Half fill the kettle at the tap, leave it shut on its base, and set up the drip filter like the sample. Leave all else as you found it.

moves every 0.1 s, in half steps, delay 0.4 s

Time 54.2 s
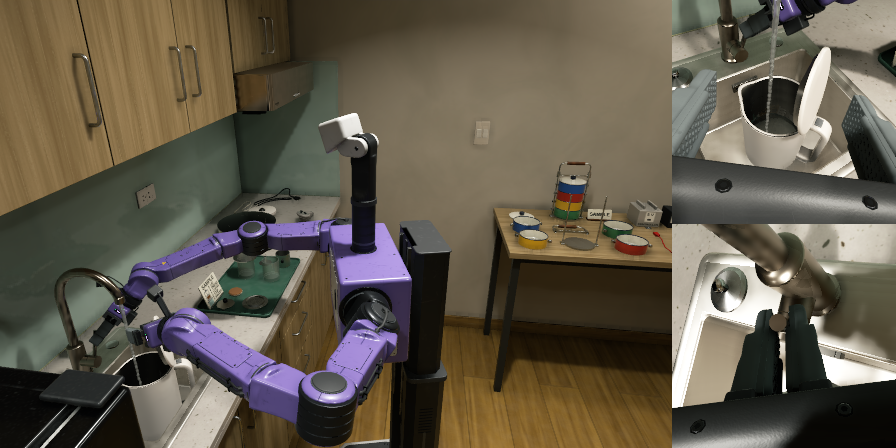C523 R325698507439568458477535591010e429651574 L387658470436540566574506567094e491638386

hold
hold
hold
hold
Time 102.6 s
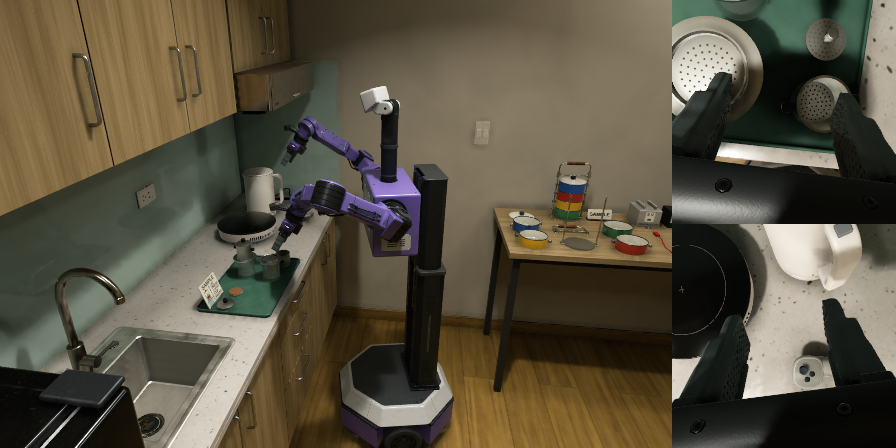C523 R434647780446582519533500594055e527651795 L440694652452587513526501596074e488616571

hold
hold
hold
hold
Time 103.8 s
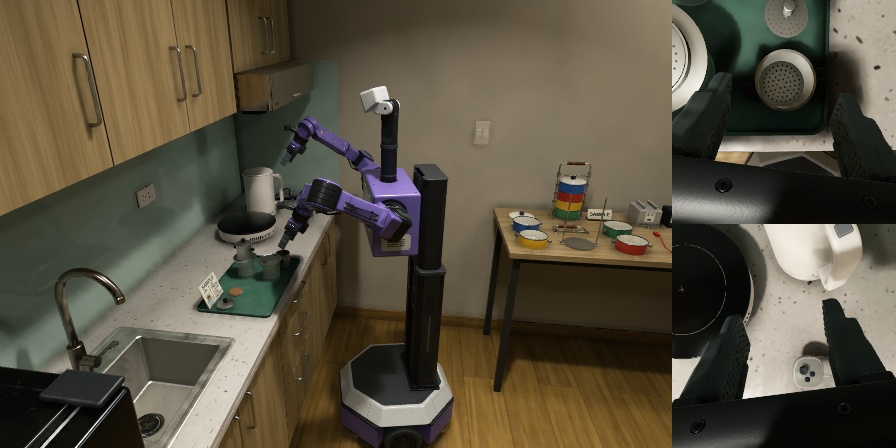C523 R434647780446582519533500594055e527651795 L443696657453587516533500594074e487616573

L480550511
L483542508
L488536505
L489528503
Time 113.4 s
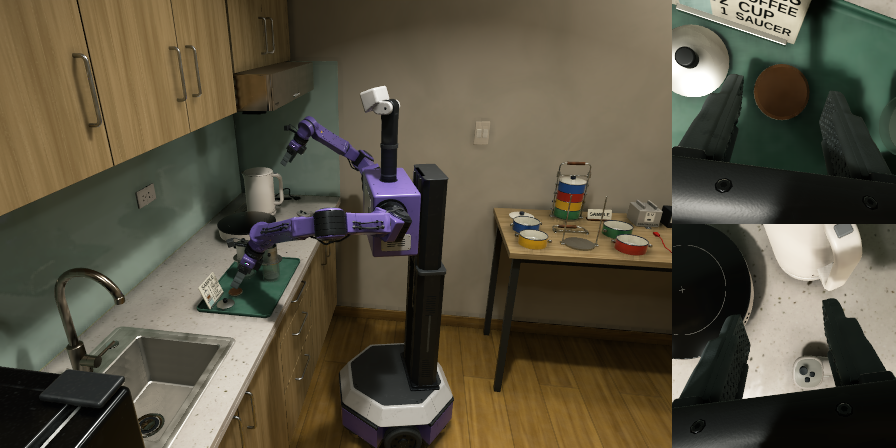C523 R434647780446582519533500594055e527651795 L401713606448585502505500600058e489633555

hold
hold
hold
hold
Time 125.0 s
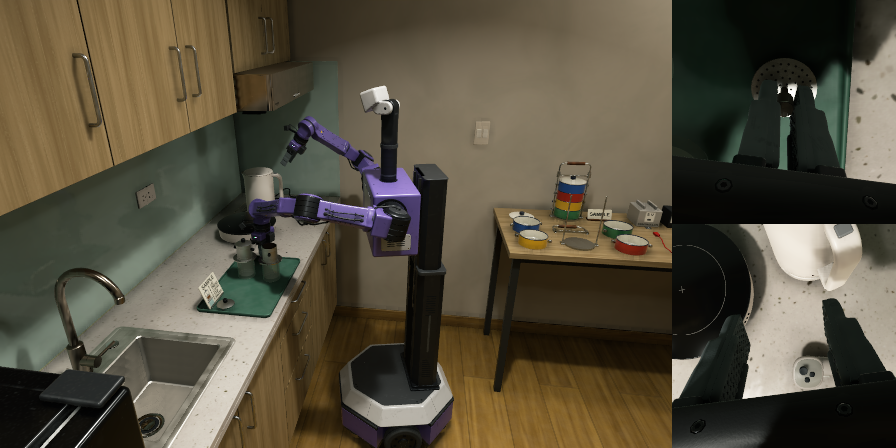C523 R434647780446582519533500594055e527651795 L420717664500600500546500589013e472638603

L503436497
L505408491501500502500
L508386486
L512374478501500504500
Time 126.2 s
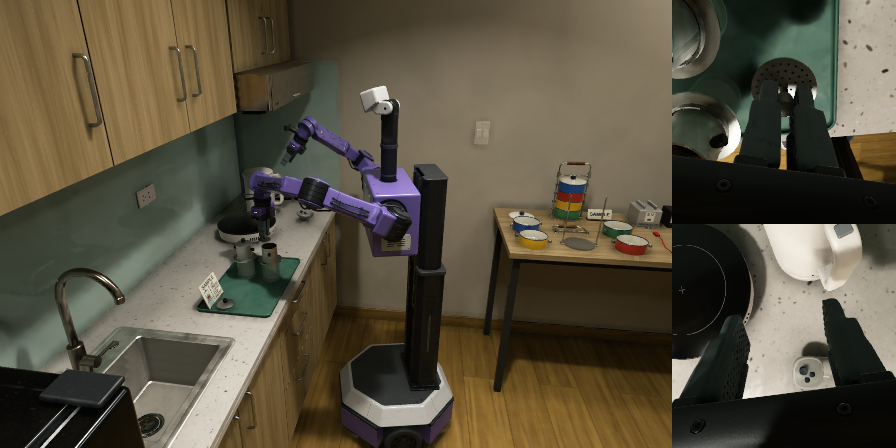C523 R434647780446582519533500594055e527651795 L424682657494600502545500589012e480617591

L549504403508496517500
L534516428507496512500
L518522455504498509500
hold
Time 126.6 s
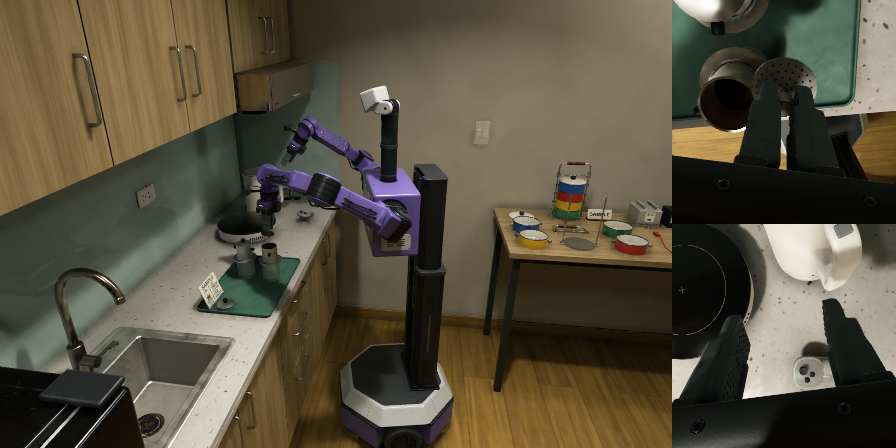C523 R434647780446582519533500594055e527651795 L431676643485599507543500590012e490613570

hold
hold
hold
hold
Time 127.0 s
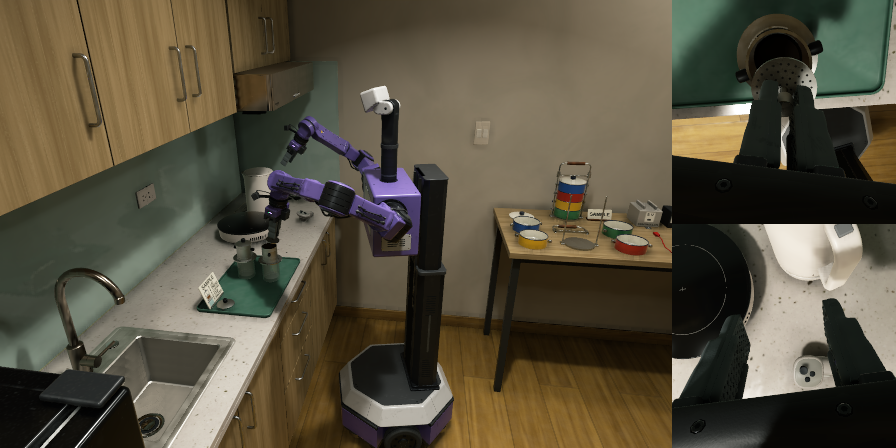C523 R434647780446582519533500594055e527651795 L436678631478597510541500591012e497615558

hold
hold
hold
hold
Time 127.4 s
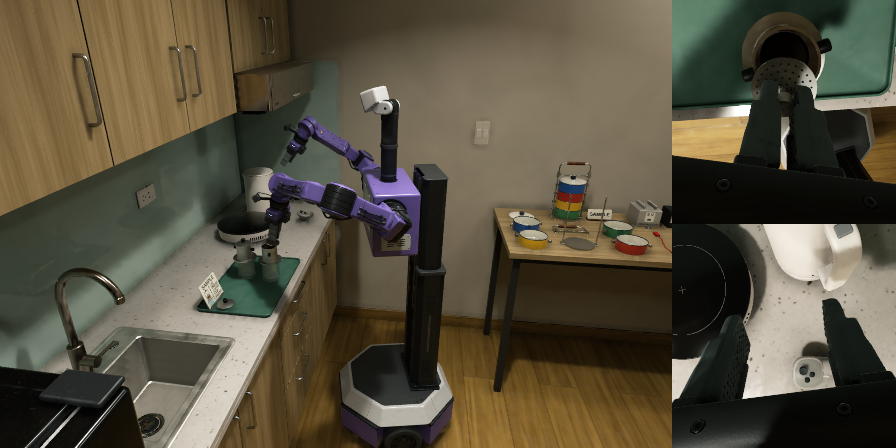C523 R434647780446582519533500594055e527651795 L436678631478597510541500591012e497615558

hold
hold
hold
hold
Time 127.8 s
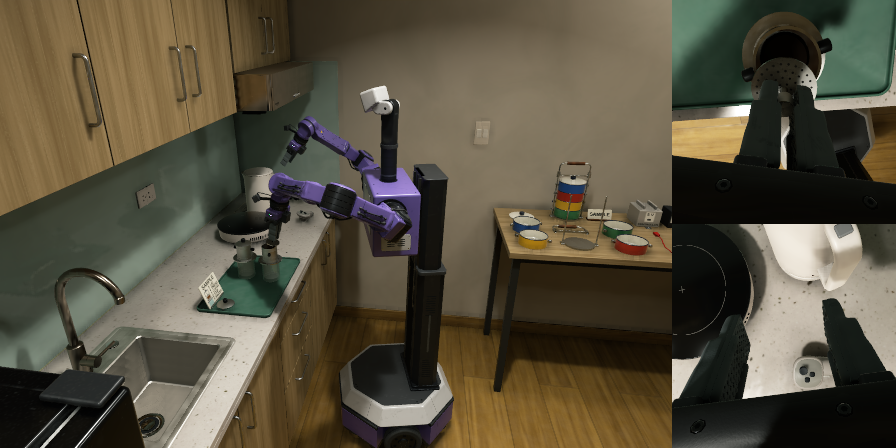C523 R434647780446582519533500594055e527651795 L436678631478597510541500591012e497615558

L488504505
L477510510
L472516511
L477520510
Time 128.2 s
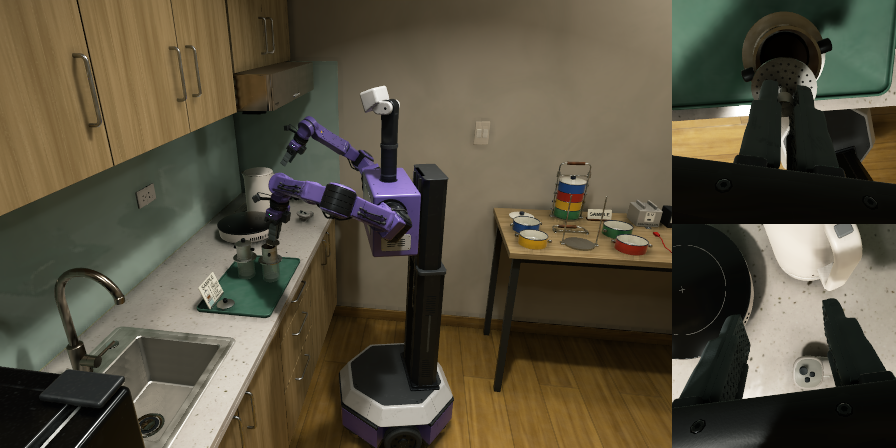C523 R434647780446582519533500594055e527651795 L436678631478597510541500591012e497615558

L488522507
L495522503
L500520500
L500520500
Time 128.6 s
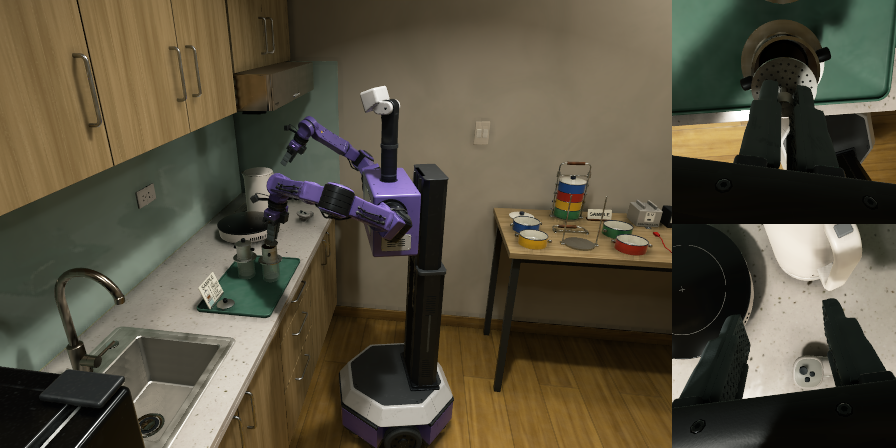C523 R434647780446582519533500594055e527651795 L433680633478597510541500591012e495616560

L500516500
hold
hold
hold
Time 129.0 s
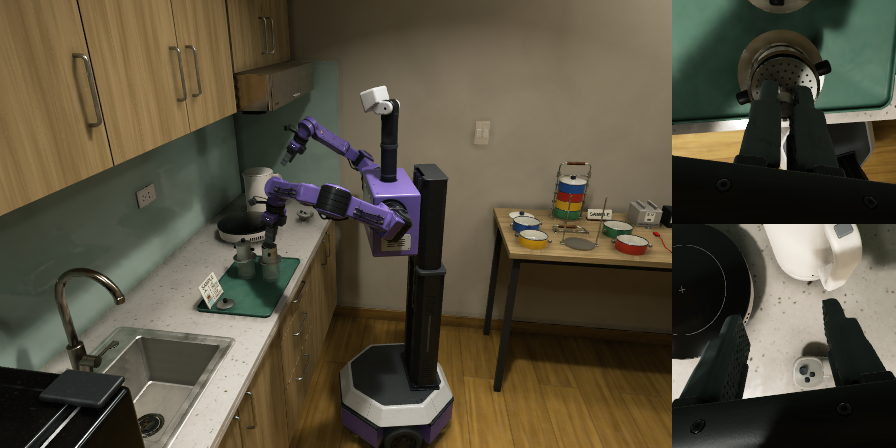C523 R434647780446582519533500594055e527651795 L432683633478597510541500591012e493617561

hold
hold
L498502499498500491500
L498506501492500483500
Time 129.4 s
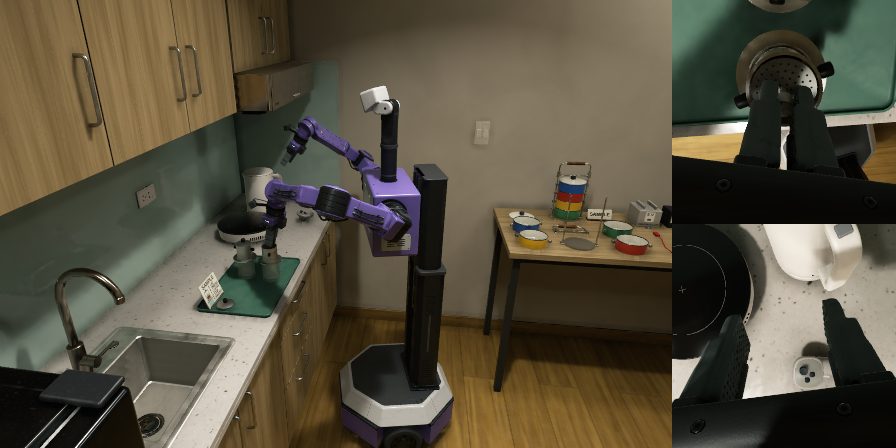C523 R434647780446582519533500594055e527651795 L432685633478597510541500591012e493617561

L496512501489500472500
L495516503484500467500
L495520503485500469500
L497524503488500476500
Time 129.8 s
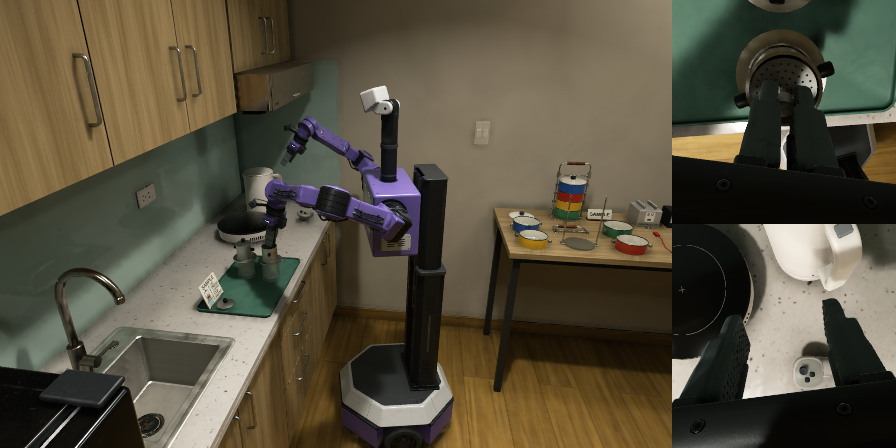C523 R434647780446582519533500594055e527651795 L432685633481598509541500591012e492617562

L498530501493500486500
L500534500
L501528498
hold
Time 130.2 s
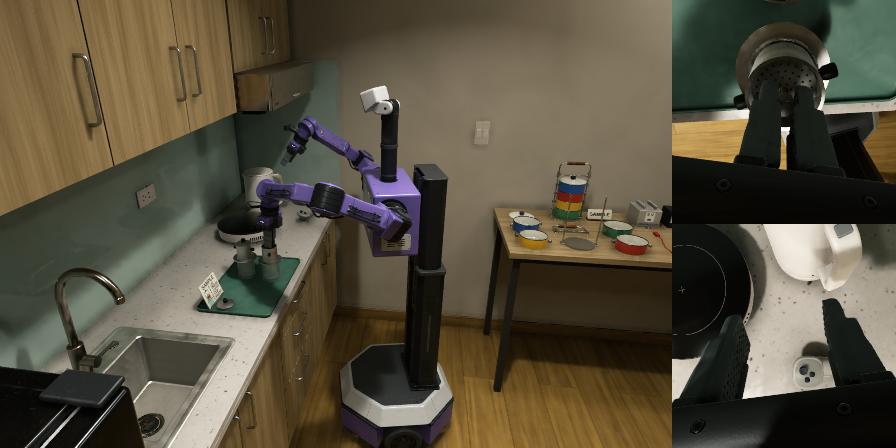C523 R434647780446582519533500594055e527651795 L431688633496600501541500591012e487617570

L500508500
hold
hold
hold
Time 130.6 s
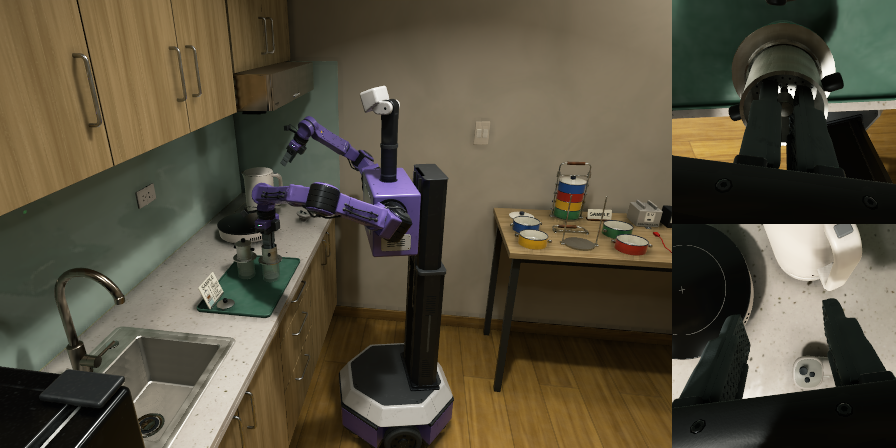C523 R434647780446582519533500594055e527651795 L431692633500600500541500591012e485619571

hold
hold
hold
L500502500500500500510
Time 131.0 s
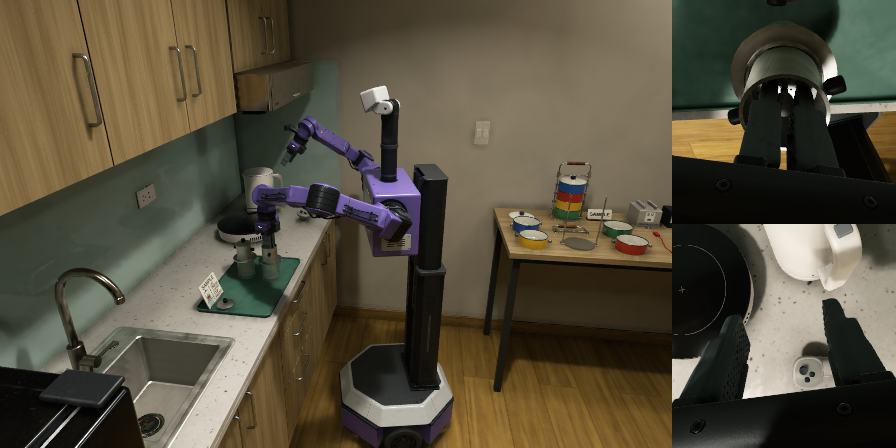C523 R434647780446582519533500594055e527651795 L431692633499600500541500591012e485619571

L500502500500500500508
hold
hold
L500494500
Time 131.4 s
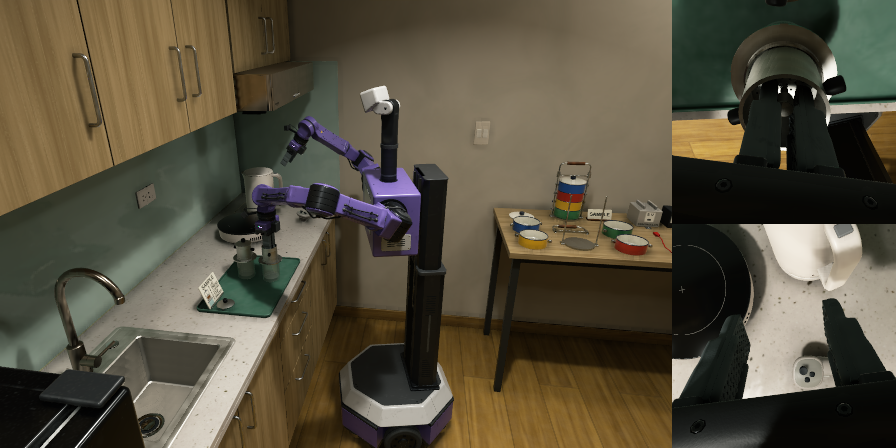C523 R434647780446582519533500594055e527651795 L431692633499600500541500591012e485619571

L500476500
L499454498
L492434485501496504500
L483426471502490509500
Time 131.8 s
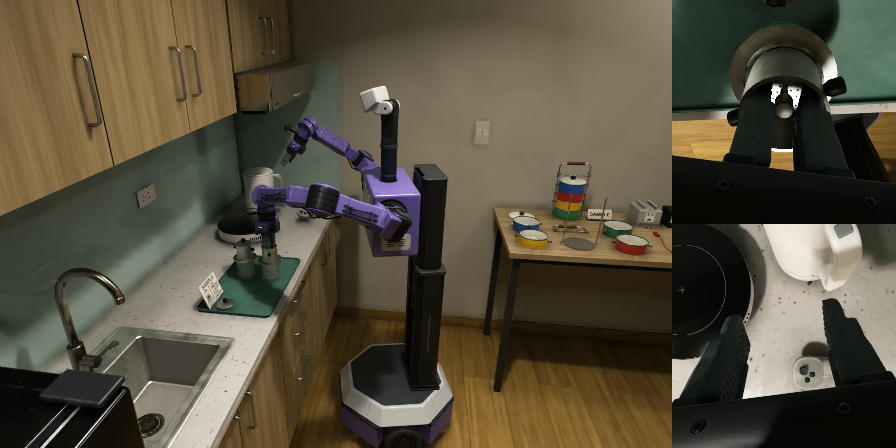C523 R434647780446582519533500594055e527651795 L431693633499600500541500591020e485619571

L467450446504482518500
L452482423505476526500
L443516404506470533500
L435532396505468536500
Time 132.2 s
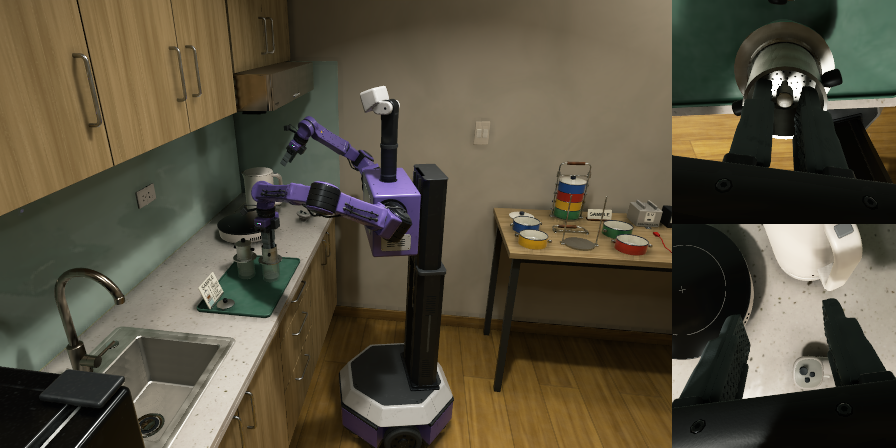C523 R434647780446582519533500594055e527651795 L430685632498600500540501592020e487616571

L434544391507466537500
L434550391506466539500
L434558391506466539500
L438564392505468536500
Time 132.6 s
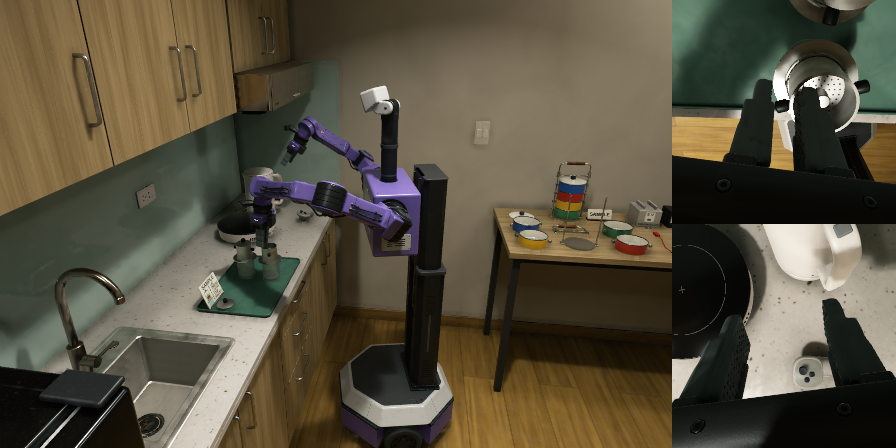C523 R434647780446582519533500594055e527651795 L422684619483599502526503596020e492617562

L441568397505470535500
L443566404506472533500
L451558419504476530500
L462546434504480524500
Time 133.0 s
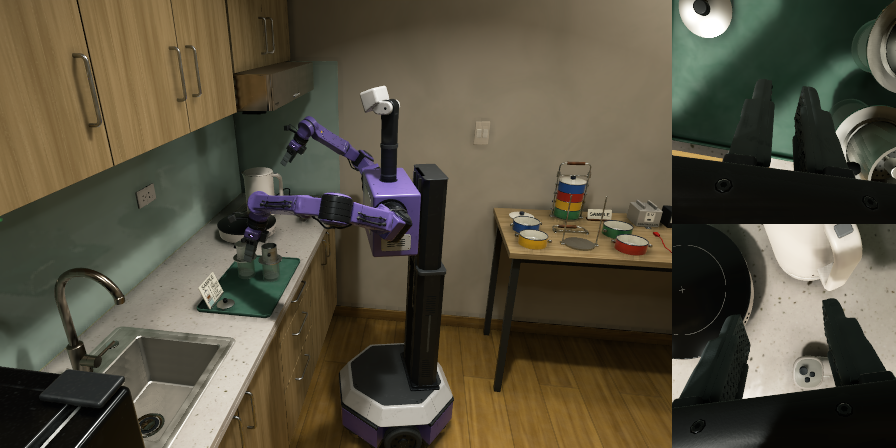C523 R434647780446582519533500594055e527651795 L413690605466594500510503599020e497623552

L476530456502486517500
hold
hold
hold
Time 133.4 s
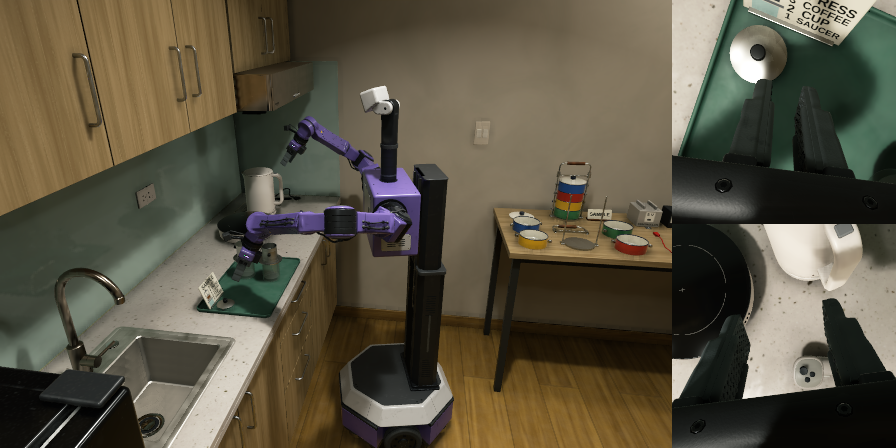C523 R434647780446582519533500594055e527651795 L404701590450586497494501600020e499630547

L500500500500500500500
hold
hold
hold
